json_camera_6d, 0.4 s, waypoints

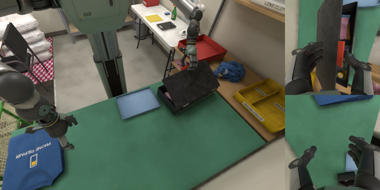R -312 173 557, -1 59 81, -36 -76 55, 88, tips 0 -54 145, 23 51 147, 0 52 147, -23 52 147. L 307 -189 888, -6 94 33, -44 -32 84, 50, tips 0 35 145, 23 -33 147, 0 -33 147, -23 -33 146. Base. Camera 820, 0 -59 -81
{"right": {"position": [-0.312, 0.173, 0.557], "rotation": [-0.933, 0.287, -0.217, -0.360, -0.756, 0.547], "gripper": 0.088, "thumb": [0.000, -0.054, 0.145], "index": [0.023, 0.051, 0.147], "middle": [0.000, 0.052, 0.147], "ring": [-0.023, 0.052, 0.147]}, "left": {"position": [0.307, -0.189, 0.888], "rotation": [-0.895, 0.091, -0.437, -0.442, -0.319, 0.838], "gripper": 0.050, "thumb": [0.000, 0.035, 0.145], "index": [0.023, -0.033, 0.147], "middle": [0.000, -0.033, 0.147], "ring": [-0.023, -0.033, 0.146]}, "base": [0.000, 0.000, 0.000]}

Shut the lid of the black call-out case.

{"right": {"position": [-0.312, 0.172, 0.557], "rotation": [-0.933, 0.287, -0.217, -0.360, -0.756, 0.547], "gripper": 0.088, "thumb": [0.000, -0.054, 0.145], "index": [0.023, 0.052, 0.147], "middle": [0.000, 0.052, 0.147], "ring": [-0.023, 0.052, 0.147]}, "left": {"position": [0.300, -0.181, 0.919], "rotation": [-0.898, 0.086, -0.431, -0.436, -0.295, 0.850], "gripper": 0.050, "thumb": [0.000, 0.034, 0.145], "index": [0.023, -0.033, 0.147], "middle": [0.000, -0.033, 0.147], "ring": [-0.023, -0.033, 0.146]}, "base": [0.000, 0.000, 0.000]}
